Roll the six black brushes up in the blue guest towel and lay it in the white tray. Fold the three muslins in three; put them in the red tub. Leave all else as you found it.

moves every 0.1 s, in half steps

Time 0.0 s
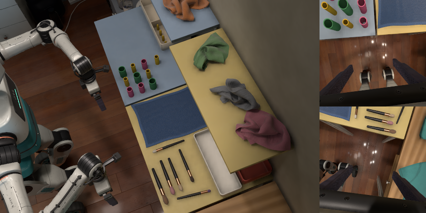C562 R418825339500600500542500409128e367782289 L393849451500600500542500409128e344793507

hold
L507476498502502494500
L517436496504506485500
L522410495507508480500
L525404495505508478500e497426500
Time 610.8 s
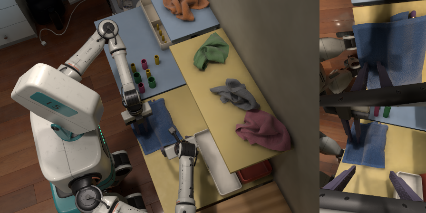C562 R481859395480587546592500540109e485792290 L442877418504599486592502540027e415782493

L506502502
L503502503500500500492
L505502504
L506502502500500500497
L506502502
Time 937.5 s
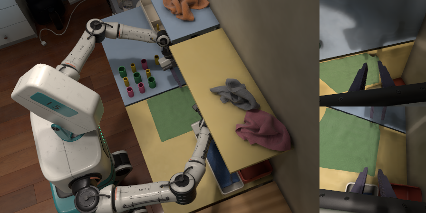C562 R516868426500586550592480535032e490786326 L494867475533586460591483538033e400789502

hold
L500500500
hold
R497500500 L498500499
R483500496499500502500 L484500494499500502500
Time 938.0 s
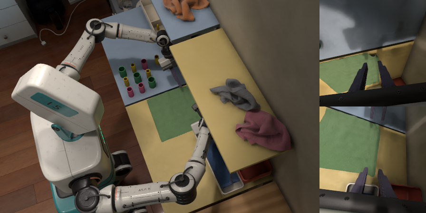C562 R515868427500586550592479534032e490786326 L494867475533585460591483538033e399789502

R466498487497500503500 L468500488499500504500e479486509
R455498482495500506500 L459500483500502506500
R447498482495500506503e500478487 L453500481502502507503
R440500481494500508500e499474486 L446502480501502508500
R436498480494500508500e499476489 L443500478501502508500
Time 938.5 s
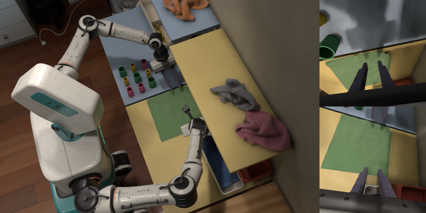C562 R502868422496589546593486535032e490781322 L481867471528587460592488537034e392786504

R434500478494500508500e498474490 L441500476501502508500
R433500477495500509500 L440500475501502508500
R431500476495500509500 L437502478501502508500
R431500476494500508500 L439500477501502508500
R430502477494500508500e497478497 L437504475501502508500
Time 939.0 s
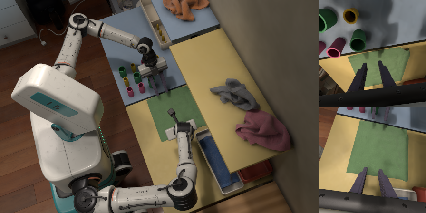C562 R483867415490590542594494535035e490775319 L465867464521590461593494536036e382785506

R430508477495500506500e496476502 L436508477502502510500
R434514478495500506500 L439512479502502510500
R440518481495500506500 L446518480501502508500
R459520486 L460520485
R477520491499500502500 L475522492500500503500
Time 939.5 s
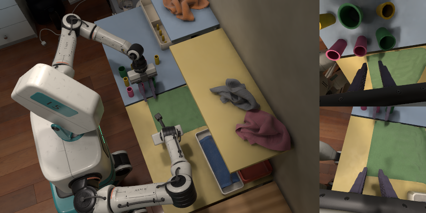C562 R469871410487591539594499535035e489772320 L451871459515591462594499535036e373786507

R487522494 L488522495
R494524498 L494524498
R497524500 L496524499
R500520500e501506508 L500520500
R500512500
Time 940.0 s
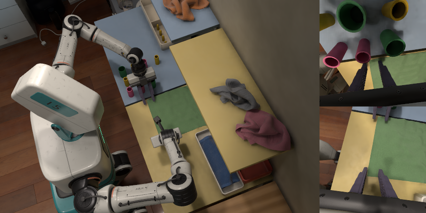C562 R467877410486591539594499535035e489774322 L450877458514591462594500535036e374787507

hold
L500504500
hold
R500506497499500502496 L500502500500500500496
hold
R498506499499500502492 L498502499499500502491
R497506497 L497502500
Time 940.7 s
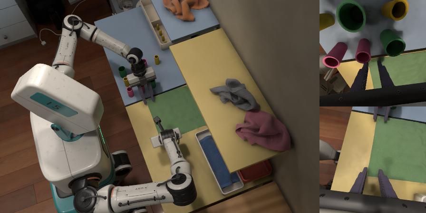C562 R467877410487591539594499535027e489774322 L449877458515591462594499535027e374787507

R495506496499500502494 L497504500500500500494
R495506496 L496504499
R495506496499500502495 L494502498500500503496
R495506496
R495506496499500502495 L496504499500500500495
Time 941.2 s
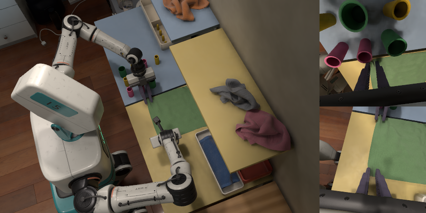C562 R466877410486591539594499535017e489774322 L449877458514591462594500535017e373787507

R495506496
R495506496497500500497 L494502498499500502497
R495506496
R495506496499500502497 L496504499499500502496
R494506495
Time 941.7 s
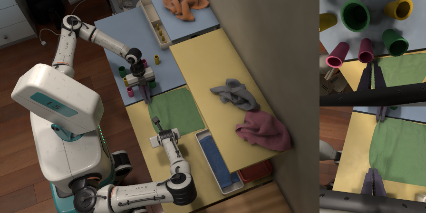C562 R466877410487591539594499534003e489774322 L448877458515591462594499535009e372787507

R495506496499500502495 L496502499
R495506496 L494504498502500501500
R495506496
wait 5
L497502500
hold
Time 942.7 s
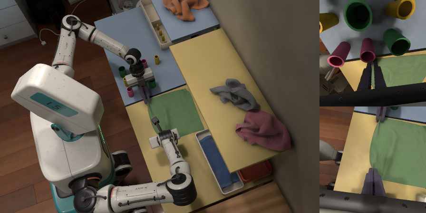C562 R465877409486591539594499535002e489773322 L447877458515591462594499535009e372787507

hold
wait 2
R494500495498500499500 L494496498501500498500
R488494492500500497500e498494499 L490490494501500496500
R482490493501500496500e501498490 L487486491501500496500
R482486493502500494500e502500486 L484486491501500496500
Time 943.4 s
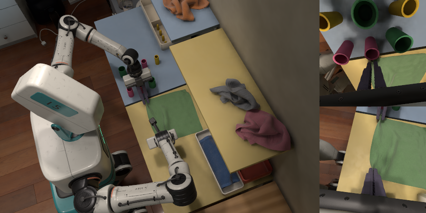C562 R463876408488591539594497535002e489773322 L445875457517591463594497535009e368787507

R481488492 L479488490501500496500
R478490492500500497500 L478490492
R481494492 L480494493
R484496494501500498500 L484496494
R491498495 L491500495
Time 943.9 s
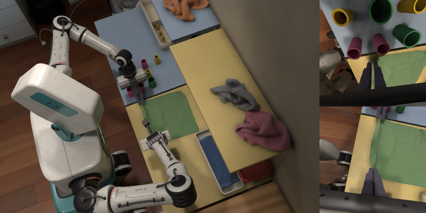C562 R458873406491591540594495534002e489772320 L440873455519591464594495535008e362787507

R497500497 L497500497
hold
hold
hold
R504494501497500503500 L504494501500500503500
R507488501498502506500 L509488502498500506500
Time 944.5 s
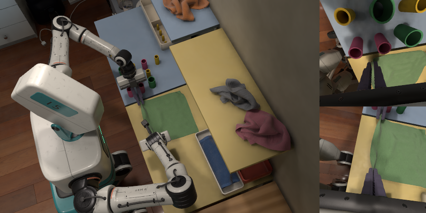C562 R457873406490591540594495534002e489771320 L440873454518591463594495535008e362787507

R510484503496502507500 L513484503496502507500
R513482503497502510500 L515482504497502510500
R515482504497502510500e499496492 L517482504497502510500e538484501
R517484504495502512500e501498490 L519482506495502512500
R519486506496502515500e502510491 L520486507496502515500
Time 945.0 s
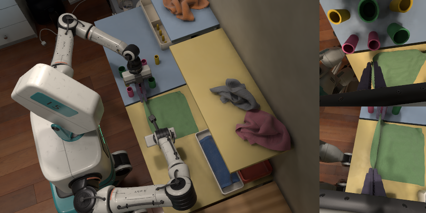C562 R461868407482591537594505532002e489770318 L444868456509591460594506533009e371784507

R520488507496502515500 L523490507496502515500
R523494507494502516500 L528496508496502515500
R525500508496502517500 L529500509494502516500
R528504508494502519500 L532504509494502519500
R528504508494502519500 L532504509494502519500
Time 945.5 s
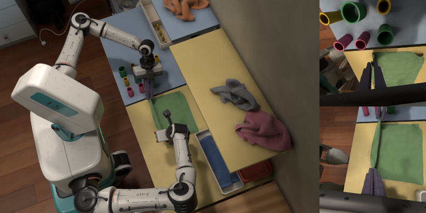C562 R468867409468589533593522530002e490778317 L452867458493589455593522531009e387783505

R528506508494502519500 L532504509496502517500
R528508508494502516500 L532506509496500517500
R526508509494502516500 L529508509494500516500
R523508509496502515500 L525510508496502515500
R520512507497502513500 L523512507497502513500
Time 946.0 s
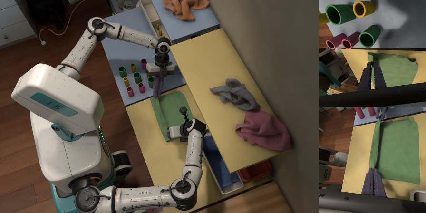C562 R475869411454584529588538527002e490788322 L460868460479584451588539528009e404786500

R519516506497502513500 L520514504497500513500
R517518504495500512500 L516518506498500512500
R515516504497500510500 L516518506498500509500
R510514503498500509500e496514526 L513516506498500506500
R509514502498500506500 L510514503498500506500
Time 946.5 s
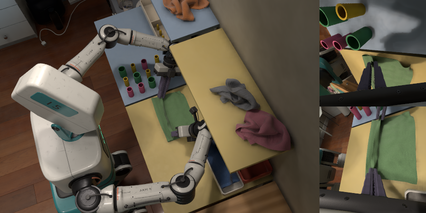C562 R479873412445580526583549526002e489794329 L464872462470580448584548526009e414791494

hold
hold
L500500500
hold
hold
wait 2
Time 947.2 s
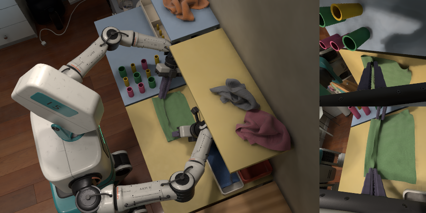C562 R480874412445579526583549525002e489795330 L465873462469580448583549526009e416793492

R502498501500500500520 L502498501500500500513
R504496501503500497524 L503494503503500497517
R506494502504500493500 L504494501502500491500
R506494502503500490523 L506494502502500488521
R506494502503502487500 L509494502502500488500
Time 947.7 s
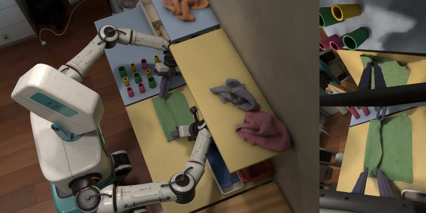C562 R481873413450582528586544526029e489793328 L466872462474582449586543527009e414791494

R509496502505502488504 L509496502502500488524
R512496502508502488500 L509496502502498486500
R512496502510502485500 L510494503501498483511
R512494505510500482500 L513494503501500480500
R515494504508500481500 L515494504503500479500e470484517
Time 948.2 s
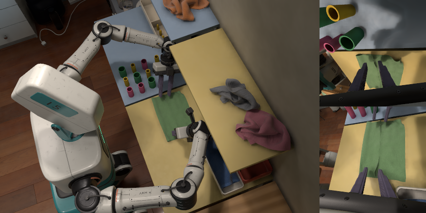C562 R484871414463586535592529528033e490789322 L469871463488586451592529528035e407789498

R519494506507500480500 L518494507504498477500
R519494506508500478503 L520494507504498477500
R520494507508500478500 L520496507505500478500
R520496507507500480500e499476492 L520496507505500478500
R520496507506500481500e498472496 L520496507504500480500
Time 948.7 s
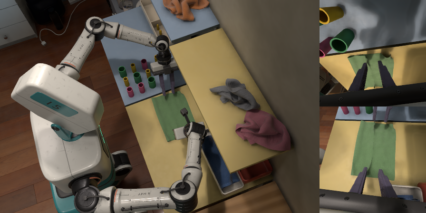C562 R490870415480589541595508529036e490783319 L475869465507589455595508529035e400786502

R519496506507500482500 L519496506504500483500
R517498504506502484500 L516498506504500485500
R516498503503502487500 L515496504503500487500
L509498502502500491500
hold
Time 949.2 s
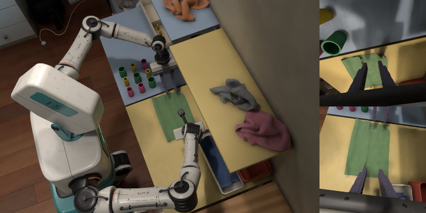C562 R493869416490589544596497529036e490779318 L478869466517589457596496529035e396786503

R500502500
hold
R502500501 L502500501
R512500505496498499500 L512502505
R523502509491498498500 L520502507502498501503
R531506513488500498500 L526504509503498503500
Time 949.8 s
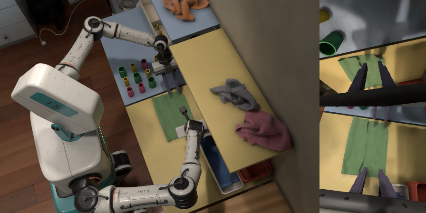C562 R496870418490591540596497529036e490780321 L481869467516589458595497530035e398786502

R534506513488500498500 L531506510503498503500
R532508512488498498500 L529508509503498503500
R528510511488498498500 L525510508503500503500
R518512507491500498500 L518512507
R510516503494500498500 L512516505502500501500
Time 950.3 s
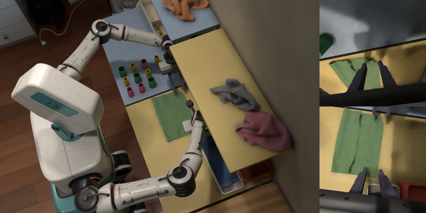C562 R503873420491595531595499530036e489783331 L488872469514591460595498530038e406788499

R509520502494500498500e495502522 L507518504503498503500
R506522502494500500500 L506522502
R504520501 L503522503500500503500
R502518501 L502518501
hold
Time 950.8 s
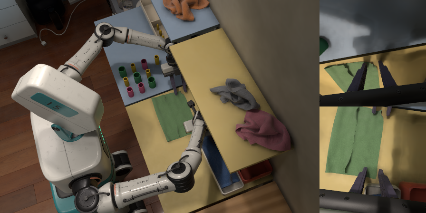C562 R505877421491595528595500531036e488785335 L489877470513591461595500531038e409791497

hold
hold
L500502500
R501506498500500500497 L500502500500500500495
hold
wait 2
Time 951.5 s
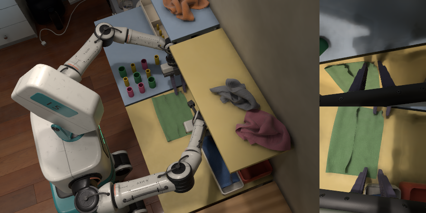C562 R504877421491595528595500531033e488785336 L489877470513591461595500531033e409791497

hold
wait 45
R501506498498502499495 L502502501500500500496
hold
R503506500500500500495
hold
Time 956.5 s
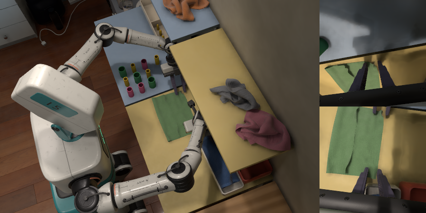C562 R505877421491596528595500530028e488785336 L489877470513591461595500531029e409791497

hold
hold
R501506498498500499496 L501502498500500500496
hold
hold
L502502501
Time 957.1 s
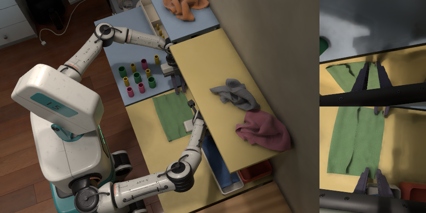C562 R505877421491596528595500530024e488785336 L489877470513591461595500531025e409791497

R503506500501500498495 L502502501500500500496
hold
hold
hold
R503506500500500500496 L503502500501500498495
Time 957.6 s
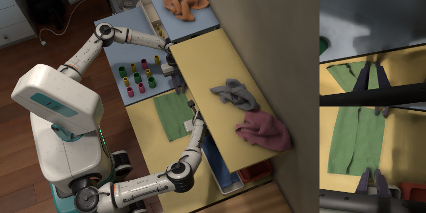C562 R505877421491596528595500530016e488785336 L489877470513591461595500531016e409791497

hold
L500502500500500500500
hold
R501506498498500499496 L500502500500500500496
hold
hold
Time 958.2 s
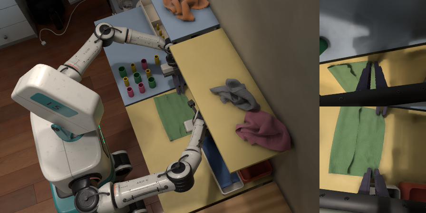C562 R505877421491596528595500531012e488785336 L489877470513591461595499531012e409791497

hold
R503506500500500500497 L502502501500500500497
R503506500500500500505
R500506500500500500490
hold
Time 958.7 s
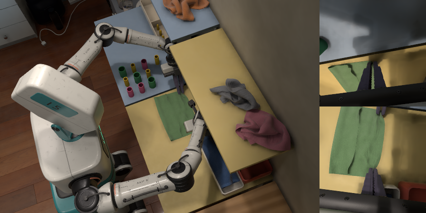C562 R505877421491596528595500530002e488786336 L489877470513591461595499531008e409791497

R500506500500500500505 L500502500500500500497
hold
L502502501500500500505
Le504496498
R500506500500500500495 L500502500499500502495
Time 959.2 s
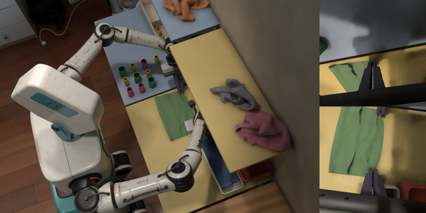C562 R505877421491596528595500530004e488786336 L489877470513591461595499531005e409791497

hold
L500502500
hold
hold
hold
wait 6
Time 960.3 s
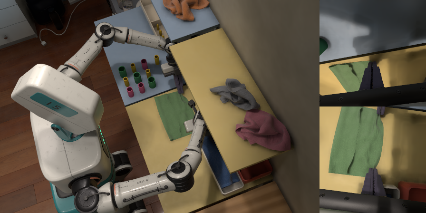C562 R505877421491596528595500530002e488786336 L489877470513591461595500531002e410791497

R498498499501500496500 L500496500503500497500
R497490497504500493500 L497488500504498493500
R494484498505498491500 L494482498503498490500
R491480498505498491500 L493478496502500488500
R490478497506500490500 L490480497503500487500
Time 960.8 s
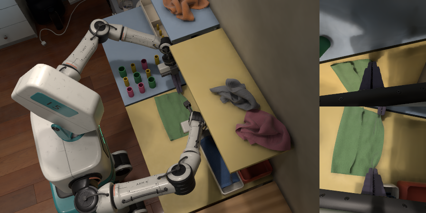C562 R504874421498595532595492531002e489781333 L488873470520591464595492531002e404788500

R488480495508500488500 L487480497503498487500
R484480494509498487500 L484480494504500485500
R481482494510498485500e496454480 L481482494504500485500
R475482492510498485500e493452486 L477482493506500484500
R472484489510498485500e496466480 L471484491506500481500
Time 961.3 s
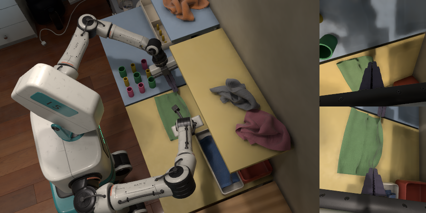C562 R498868419510591540592476531002e488770327 L482868468534589469592476531002e392785504

R471488488509498484500e499482473 L471488488506500481500
R469490490509500484500 L468492488504500483500
R469496490510500485500 L468496488504500485500
R468500488509498487500 L468500488504500485500
R468504488508498488500 L469504490504500485500
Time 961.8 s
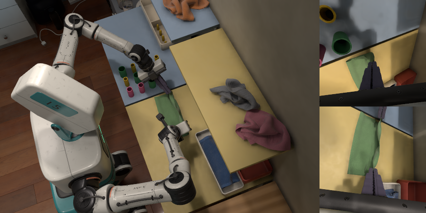C562 R490867416521585547588462529002e488768322 L475866465546584473587462530002e376785507

R471506491508498488500 L469508490505502488500
R472508492508498488500 L471508491503502490500
R475508492506500490500 L474508491503500490500
R478510492505500491500 L475512492502500491500
R480512493502500491500 L480514493502500491500
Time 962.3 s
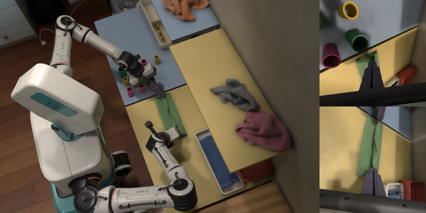C562 R483869413530580553583451527002e490776319 L466869462555580475583451528002e366787507

R481514494501500493500 L484514494502500494500
R484514497502500494500 L484514494502500494500
R488514495501500496500 L487514497
R488514495501500496500 L490514497501500496500
L494508498
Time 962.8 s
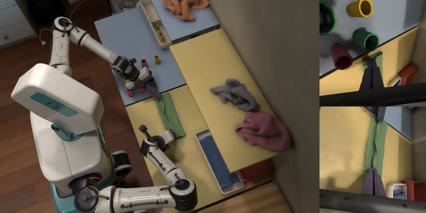C562 R479873412533577554581447527002e490783320 L463872461559577476580447527002e361789507

hold
hold
hold
hold
R498498499499500502520 L498496499499500502520
R497494497499500504524 L496494499499500504524
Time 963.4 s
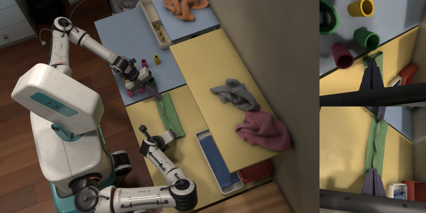C562 R479873412533578554581447527002e490783320 L463872461559577476581447527002e361789507

R494492498498500509500e498476499 L493492499498500509500
R491492498497500510517 L491492498497500510525
R491490498495500509500 L493490496497498510500
R491490498495500506500 L493490496498498509500
R494488498496500505500 L494488498498500509500
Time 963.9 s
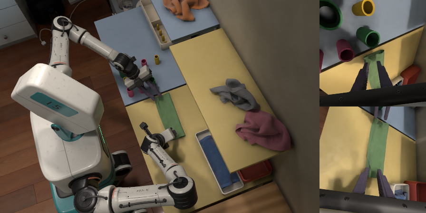C562 R476870411527582551584455528027e490777320 L460870460552582475585456529027e361788507

R494488498496500505503 L496488499498500509503
R494488498496500507500 L494488498499498507500
R494488498496500507500 L493488499499498507500
R497488497496502507500 L494490500500500506500
R497490500496502507503 L497492500503500505503
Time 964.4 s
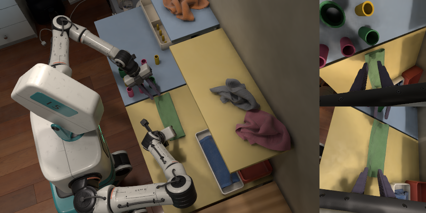C562 R475867410522585548587461529033e489771320 L459866460546585475587461530033e362787507

R499492502498504506500 L498492499505502504500
R498494499498506506500e499498502 L502492501506504502500e510488501
R501496498499512507500e499494502 L502494501509508502500
R506496500502518507500 L503496503513514500500
R507494501504522508500 L503496503514520499500
